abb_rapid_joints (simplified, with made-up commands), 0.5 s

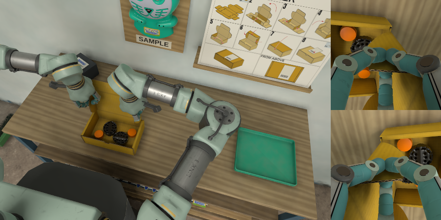R joints 94 25 -85 112 -135 117 85, 478 -77 164, 19 -2 -98, -76 63 -16, 2, tips 0 -9 146, 7 2 146, -9 5 147. L joints 103 31 -97 114 -124 103 90, 479 114 165, 19 3 -98, 76 63 16, 2, tips 0 8 146, 7 -3 146, -10 -6 147. Torso joints 344. Base. Camera 58 -259 884, 54 10 -84, 24 -97 4
T_ROB_R: MoveAbsJ [93.7,25.3,-85.1,111.6,-135.2,117.4,85.2], v10, fine, tool0;
T_ROB_R: g_MoveTo 1.9;
T_ROB_R: Set_thumb [0.0,-8.8,146.2];
T_ROB_R: Set_index [7.0,2.1,146.3];
T_ROB_R: Set_middle [-9.3,5.4,147.2];
T_ROB_L: MoveAbsJ [102.7,30.8,-96.9,114.1,-123.7,103.1,90.1], v10, fine, tool0;
T_ROB_L: g_MoveTo 1.7;
T_ROB_L: Set_thumb [0.0,7.8,146.4];
T_ROB_L: Set_index [7.0,-2.7,146.3];
T_ROB_L: Set_middle [-9.6,-5.9,146.9];
Set_torso [343.7];
Set_base [0.0,0.0,0.0];

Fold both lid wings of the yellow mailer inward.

T_ROB_R: MoveAbsJ [93.9,31.4,-85.7,116.6,-132.4,108.2,65.5], v50, fine, tool0;
T_ROB_R: g_MoveTo 35.0;
T_ROB_R: Set_thumb [0.0,-27.4,145.8];
T_ROB_R: Set_index [24.6,14.0,145.8];
T_ROB_R: Set_middle [-21.4,12.2,146.6];
T_ROB_L: MoveAbsJ [103.1,37.0,-97.7,118.7,-123.0,94.6,68.9], v50, fine, tool0;
T_ROB_L: g_MoveTo 34.6;
T_ROB_L: Set_thumb [0.0,27.7,146.7];
T_ROB_L: Set_index [23.4,-12.9,146.4];
T_ROB_L: Set_middle [-21.4,-12.6,147.0];
Set_base [0.0,-0.1,0.0];
